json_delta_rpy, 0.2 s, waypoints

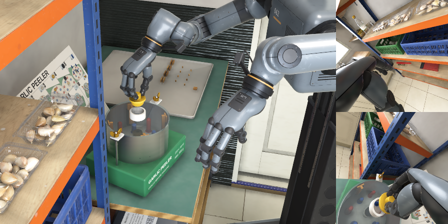R 559 -7 272, 0 -1 -100, 88 47 0, 12, tips 17 31 123, 25 58 124, 6 60 124, -13 42 57. L 427 432 384, -1 -1 -100, -87 -50 1, 96, tips 17 13 122, 29 -106 123, 6 -107 125, -18 -107 121. Base. Camera 691 1153 958, -16 -83 -54, -98 17 3

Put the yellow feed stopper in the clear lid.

{"right": {"position": {"x": 0.3, "y": 2.3, "z": -3.0}, "rotation": {"roll": 0.3, "pitch": -0.1, "yaw": 0.0}, "grip": 0.00, "thumb": {"thumb_x": 1.3, "thumb_y": 16.6, "thumb_z": -5.0}, "index": {"index_x": -1.0, "index_y": -7.2, "index_z": -2.4}, "middle": {"middle_x": 0.0, "middle_y": -8.5, "middle_z": -3.5}, "ring": {"ring_x": 0.3, "ring_y": -1.3, "ring_z": 1.4}}, "left": {"position": {"x": -0.3, "y": -1.1, "z": 0.6}, "rotation": {"roll": 0.0, "pitch": 0.0, "yaw": -0.1}}}
